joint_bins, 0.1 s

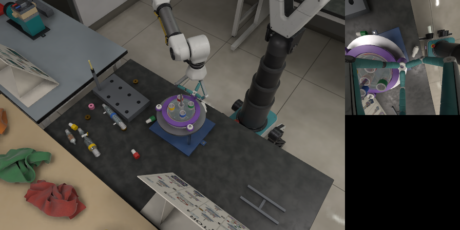R joints 81 44 -101 108 -102 76 106, 426 -121 153, 0 0 -100, -78 63 0, 16, tips 0 -14 166, 13 8 166, -13 7 167. Torso joints 445. Base. Camera 1001 399 1130, -37 -43 -82, -74 67 -2

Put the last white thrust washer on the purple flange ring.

127 128 128 127 127 127 128 2 128 128 128 128 128 128 128 128 128 128 128 128 128
